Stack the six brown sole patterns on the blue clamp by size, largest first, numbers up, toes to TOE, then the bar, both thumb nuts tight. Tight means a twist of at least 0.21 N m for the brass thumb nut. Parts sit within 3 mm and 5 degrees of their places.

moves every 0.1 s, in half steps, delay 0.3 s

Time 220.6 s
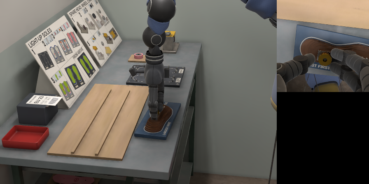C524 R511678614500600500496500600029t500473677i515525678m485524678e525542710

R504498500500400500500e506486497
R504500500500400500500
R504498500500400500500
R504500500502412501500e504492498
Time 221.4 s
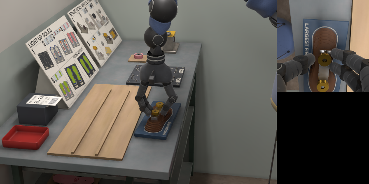C524 R512678615500600500402500522029t500473677i515525678m485524678e528537708

hold
R503498499500502500500t500505500i500496500m500496500
R503498499500508500500t500506500m500495500
R502498497500526500500t500506500i500496500m500495500e497504501
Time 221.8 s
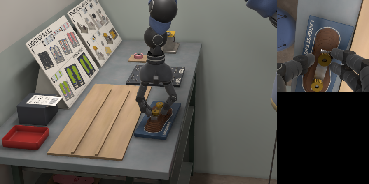C524 R512678615500600500400500509029t500473677i515525678m485524678e528536708

R502498497500548500500t500506500i500496500m500499500
R500496496500572500500t500506500i500496500m500501500
R500498496500590500500t500500499i500496500e493516508
R499498497502596501500t500504498i500498499m500495499
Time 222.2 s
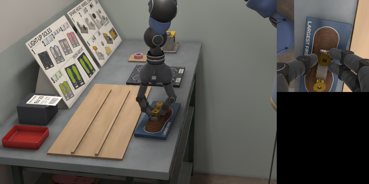C524 R512678615500600500402500522019t500479677i515521678m485521678e528536708

R499498497502598501500t500510496i500495498m500492498
R499498497499598502500t500515495i500493497m500489497e493520512
R499496497499598502500i500492497
R499496497500598500500t500513495e494516510
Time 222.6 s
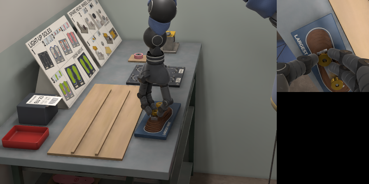C524 R512678614500600500434500575017t500480677i515518678m485521678e527539708

R498496499500600500500i500492497
R500496500500602500500e496518511
R500498500499604502500
R500496500499604502500e496518511
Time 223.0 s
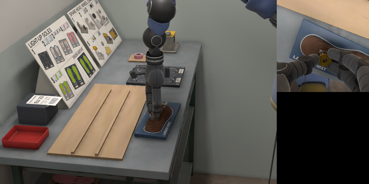C524 R511678614500600500509500600014t500482677i515518678m485520678e525543710

R500496500500602500500
R502496501500602500500e495516509
R502496501500602500500
R502496501500600500500e497516510
